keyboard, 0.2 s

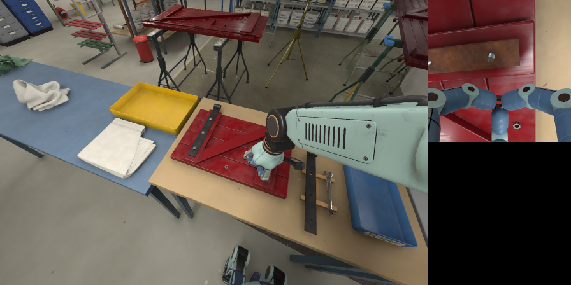R 159 495 250, -1 100 10, -85 4 -52, 8, tips 0 -13 132, 9 5 132, -10 6 132. Base. Camera 582, 0 81 58, 100 0 0

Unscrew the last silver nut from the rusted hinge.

> a16 f1 w2 e21 j2 x8
